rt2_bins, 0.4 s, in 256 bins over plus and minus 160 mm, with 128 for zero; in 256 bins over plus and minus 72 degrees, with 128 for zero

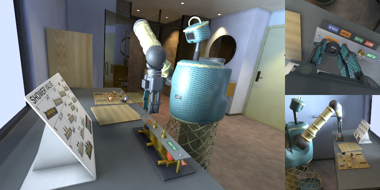R 659 204 146, -1 -1 -100, 20 98 -1, 43. Base. Camera 1075 663 364, -60 -76 -25, -80 60 9

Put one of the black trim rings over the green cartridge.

0 144 203 131 128 128 127 163 128 128 128
